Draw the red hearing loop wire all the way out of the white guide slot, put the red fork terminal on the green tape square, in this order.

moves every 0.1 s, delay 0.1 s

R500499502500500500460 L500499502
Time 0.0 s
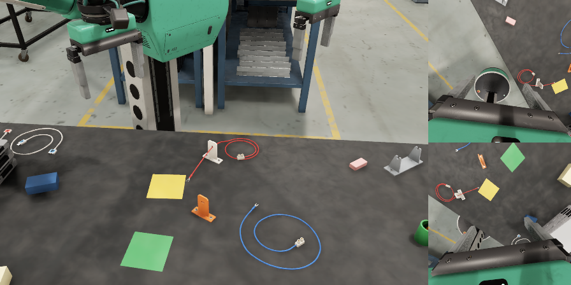C536 R451581408500600500430500429110e362529436 L557584455500600500430500429110e595542540

R505502504500504500460 L501499503
R512506507500509500460 L504499505
R522512512500516500469 L508499509
R531517516499522500500 L512499514
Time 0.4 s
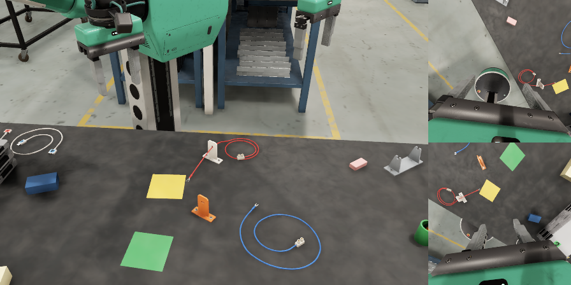C536 R456585410500600500421500439050e367523435 L559584457500600501430500429110e596542542

R536520519499526500500 L516499518
R538521520500528499500 L519499520
R539522520500529499500 L519500521
R539522520500529499500 L519500521
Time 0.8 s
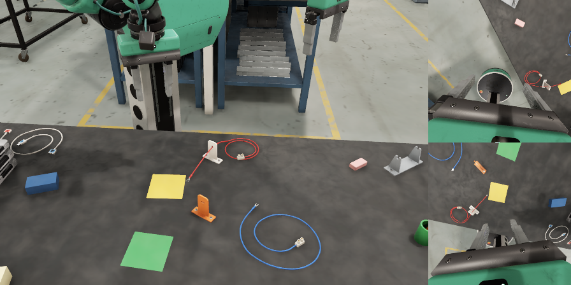C536 R473594418499600500403499477050e386508433 L567584465500600500430500429110e601543550

R539523520500529499500e550490485 L518499520
R539523520500529499500e545507477 L516499518
R538525518500529499500e543516474 L512499513
R536527517500529499500e543520475 L508499509
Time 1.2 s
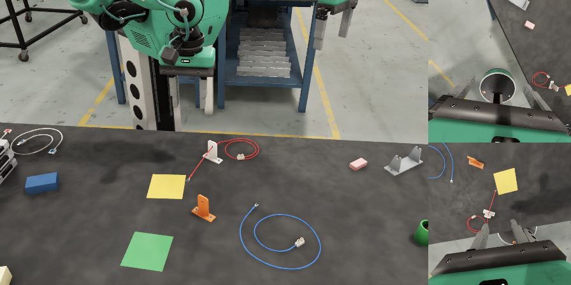C536 R488604426499600500401499515050e402506427 L573584472500600500430500429110e605544557

R531531516500527499500e538526475 L504499505
R525534513499523499500e534529477
R516532508499517499500e528522484
R509525505500512499500
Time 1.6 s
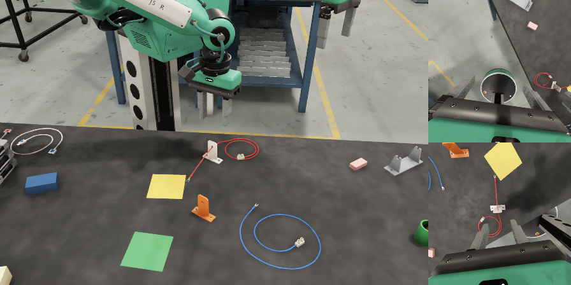C536 R501620432499600500415499553050e423518416 L575584473500600500430500429110e606544560

R504514503500507499500 L499499502
R501504502
hold
hold
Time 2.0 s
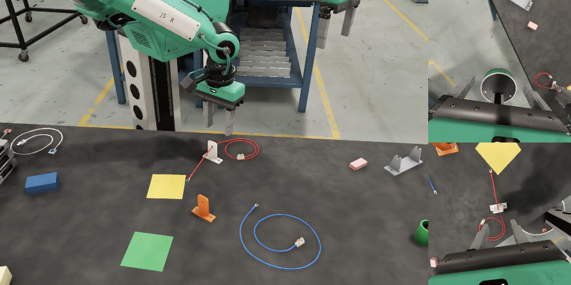C536 R502624432500600500418500558050e426519415 L575584473500600500430500429110e606544560

hold
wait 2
L499499502
hold
hold
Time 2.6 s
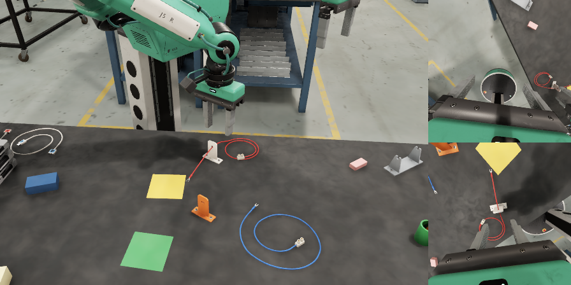C536 R502624432500600500418500558050e426519415 L575584474500600500430500429110e606544560

R499500501500500500478
R499507501
R499514502
R499520501 L500499501
R498522501500499499500
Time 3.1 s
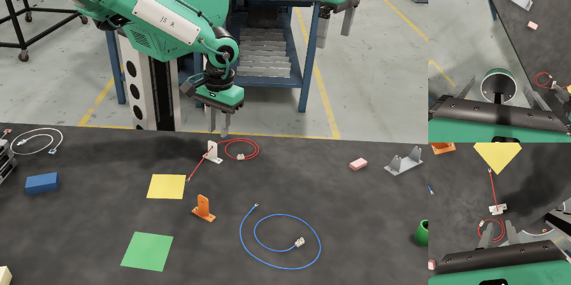C536 R502628433500600500418500558028e428521414 L575584474500600500430500429110e606544560

R498520501
R499516502
R500509502
R500502501
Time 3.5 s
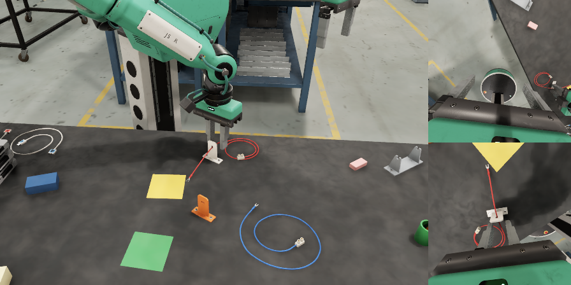C536 R502637433500600500418500557028e431524413 L575584473500600500430500429110e606544560

hold
R499499501500500500472
R499499501
hold
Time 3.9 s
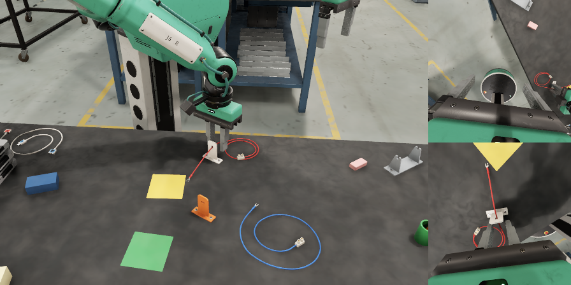C536 R502637433500600500418500557007e431524413 L575584474500600500430500429110e606544560

hold
hold
hold
R505494506500501500500
R510489512500502500500e510497502
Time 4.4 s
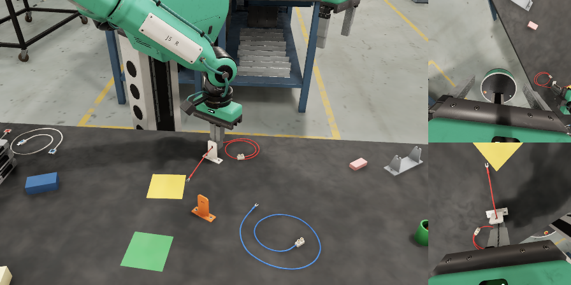C536 R502637433500600500418500557001e432523413 L575584474500600500430500429110e606544560

R514485516499503500500e508504499
R515484517499504500500e509505499
R516484517500504500500
R517483517500503500500
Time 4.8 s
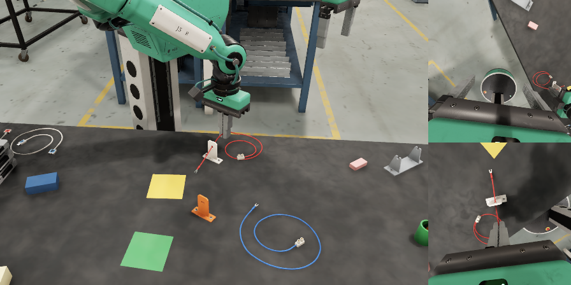C536 R507631439500600500420500561001e434524413 L575584474500600501430500429110e606544560

R516485517500503500500e515497503
R514487516e511507498
R511489514500501500500e507512495
R509491512e507513495
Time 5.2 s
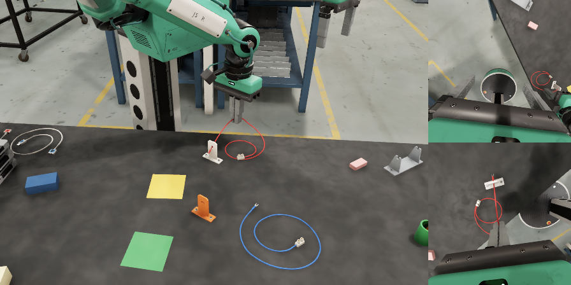C536 R514625446500600500423500564001e440522415 L575584474500600500430500429110e606544560

R508493511e507513495
R507494509e505512495
R504496505
hold
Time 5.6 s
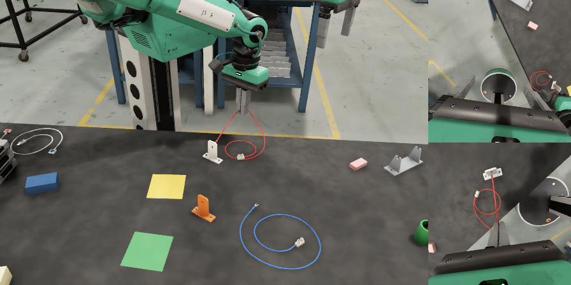C536 R518622450500600500423500564001e443527413 L575584474500600500430500429110e606544560

hold
hold
hold
hold
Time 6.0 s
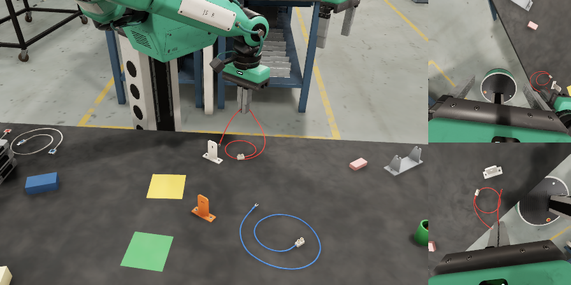C536 R518622450500600500423500564001e443527413 L575584474500600500430500429110e606544560

hold
hold
hold
hold
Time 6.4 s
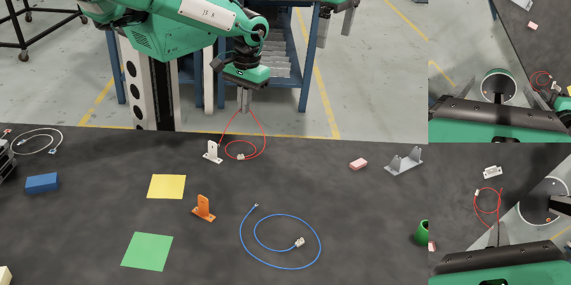C536 R518622450500600500423500564001e443527413 L575584474500600500430500429110e606544560

hold
hold
hold
hold
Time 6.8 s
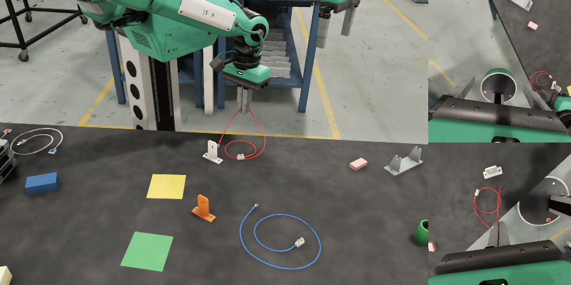C536 R518622450500600500423500564001e443527413 L575584474500600500430500429110e606544560

R504493503e502505498
R509486502e502506497
R510480492501500500500e498502498
R510478479e493499499
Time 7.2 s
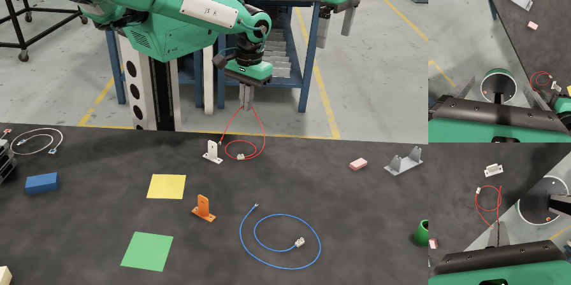C536 R521618450500600500423500564001e443528412 L575584474500600500430500429110e606544560

R512480466e493501498
R514483457e495505497
R510486452500499500500e494506496
R503488451499497500500e490507496
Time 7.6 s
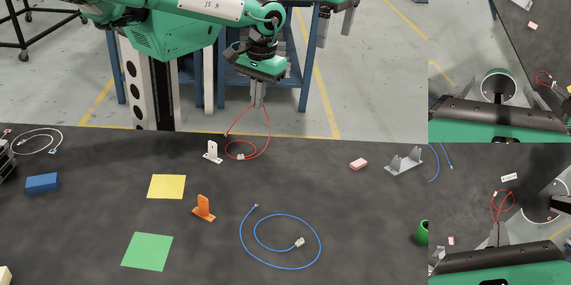C536 R527610434500600501423499564001e439529411 L575584474500600500430500429110e606544560

R490489452499494499500e482507495
R478490455500492500500
R470490458500491500500e471498499
R465491461499489500500e468498501
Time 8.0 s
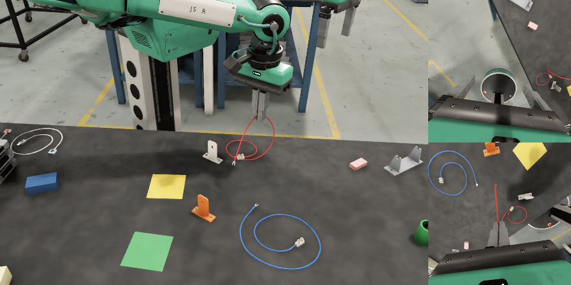C536 R521605413500600501417499556001e428531410 L575584474500600500430500429110e606544560

R463491463499489500500e468497502
R462492464500489500500e470497503
R462492464500489500500e471503502
R462492464499489500500e472509501
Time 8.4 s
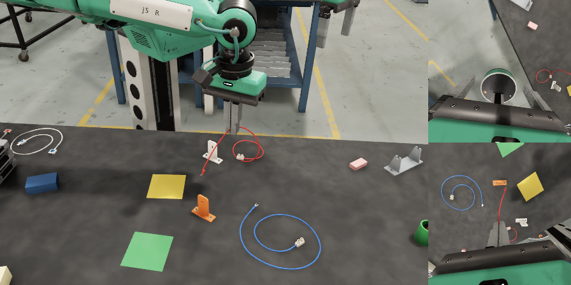C536 R507602397501600501410500543001e416530411 L575584474500600500430500429110e606544560

R463492465499489501500e474511501
R463492465500489501500
R462492464500489500500
R462491464500489500500
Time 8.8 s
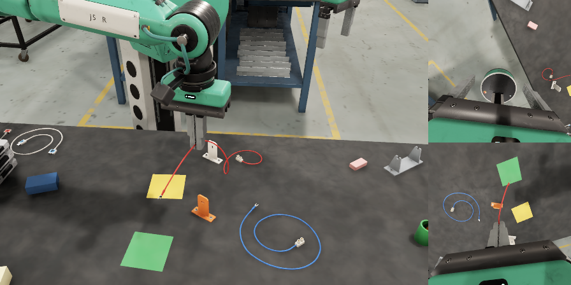C536 R489599379501600501403500525001e399535412 L575584473500600500430500429110e606544560

R464492466500489501500
R467494470499490501500
R474501480499492500500
R481510491500494500500
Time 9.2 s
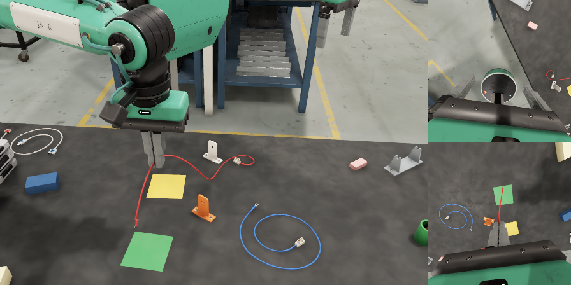C536 R475596365501600501401500511001e394538413 L575584473500600500430500429110e606544560

R491520505500496501500
R500528517499498501500e497503500
R505533524
R506533526
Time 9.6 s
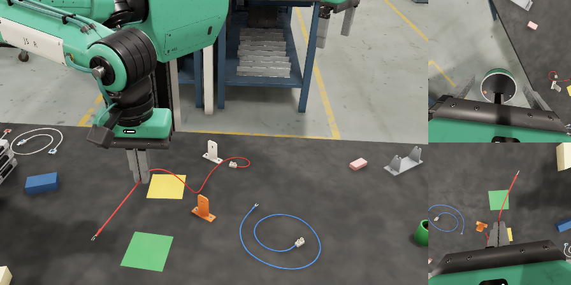C536 R470605365500600500400500504001e390541413 L575584473500600501430500429110e606544560

R506534526e502504498
R506534526e506498498
R506533524e508499497
R505532522e510498497
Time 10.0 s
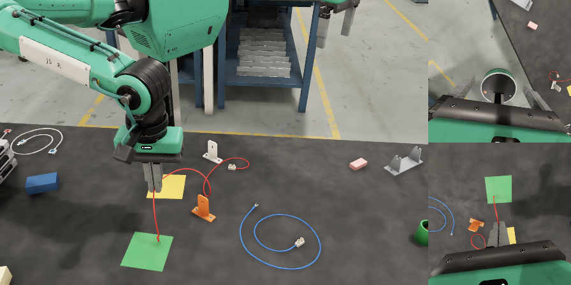C536 R473623378500600500400500504001e391542412 L575584473500600501430500429110e606544560

R504531518e512495497
R503528515e512499496
R502524511e511503495
R502519509e512500496
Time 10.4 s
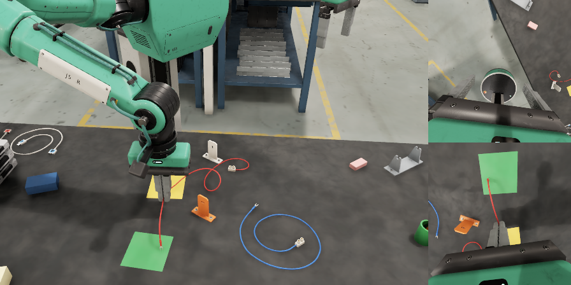C536 R475635384500600500400500504001e394541411 L575584473500600501430500429110e606544560

R501510505e509497498
Re504499499
hold
hold
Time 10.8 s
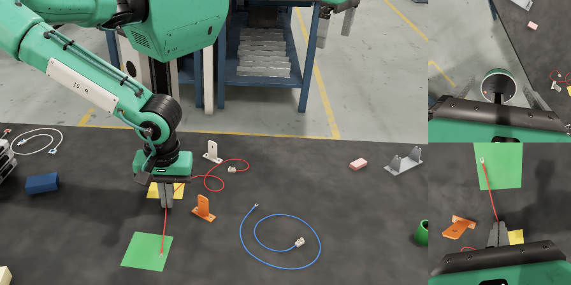C536 R475641386500600500400500504001e397541411 L575584473500600501430500429110e606544560

hold
hold
R500499502500500500524
hold
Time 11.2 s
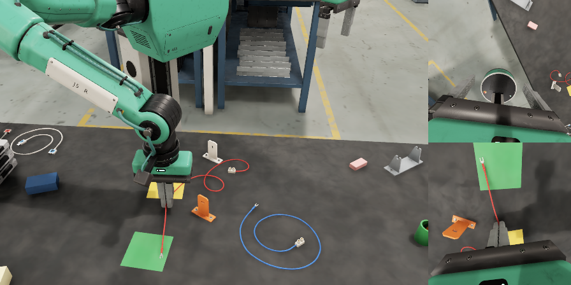C536 R475641386500600500400500504001e397541411 L575584473500600501430500429110e606544560

hold
hold
R500497501
R500490501
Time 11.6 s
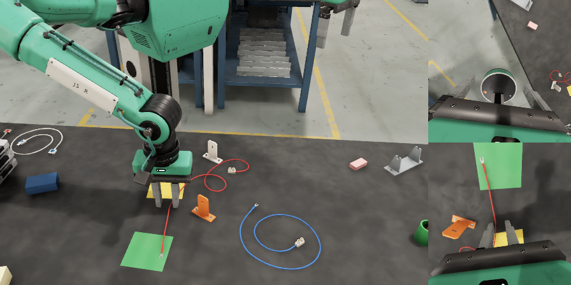C536 R475641386500600500400500504025e397541411 L575584473500600501430500429110e606544560

R500480501
R500468501
R500460502
R500458502
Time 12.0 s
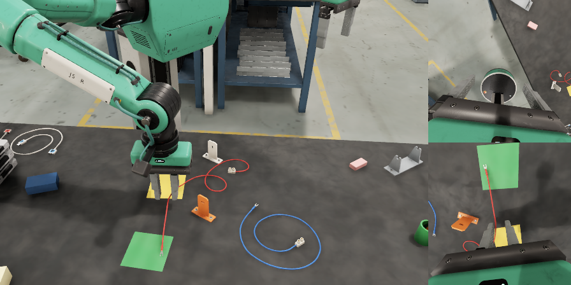C536 R475631386500600500400500504025e393537413 L575584473500600501430500429110e606544560

R500459502
R500467501
R500477501500500500500
R500488501
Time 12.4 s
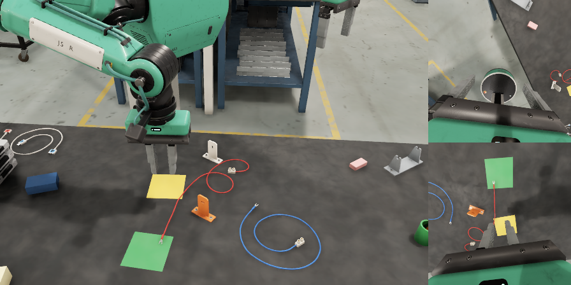C536 R475615386500600500400500504025e390533416 L575584474500600500430500429110e606544560

hold
hold
hold
hold
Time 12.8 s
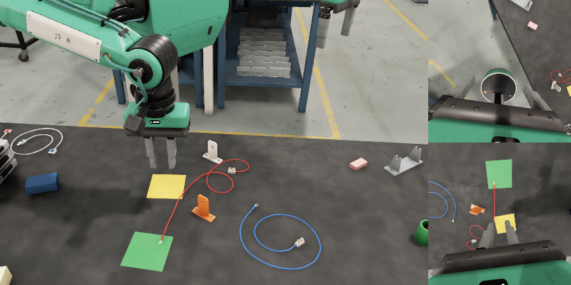C536 R475614386500600500400500504025e390533416 L575584473500600501430500429110e606544560

hold
R500499502
hold
hold
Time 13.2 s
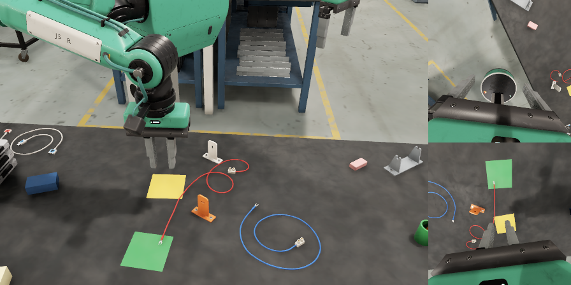C536 R475614386500600500400500504025e390533416 L575584473500600501430500429110e606544560

hold
hold
hold
hold
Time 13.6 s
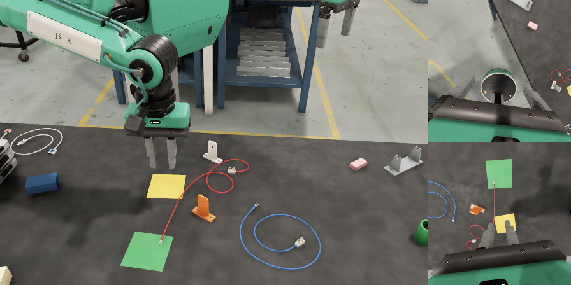C536 R475614386500600500400500504025e390533416 L575584473500600501430500429110e606544560

hold
hold
hold
hold
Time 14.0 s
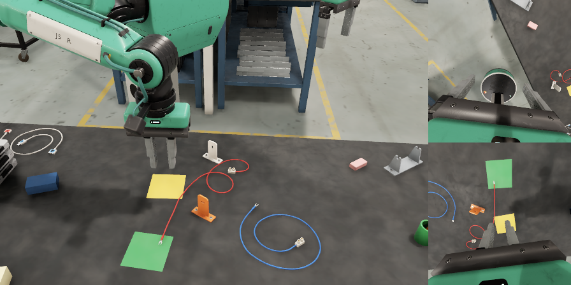C536 R475614386500600500400500504025e390533416 L575584473500600501430500429110e606544560

hold
hold
hold
hold
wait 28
done
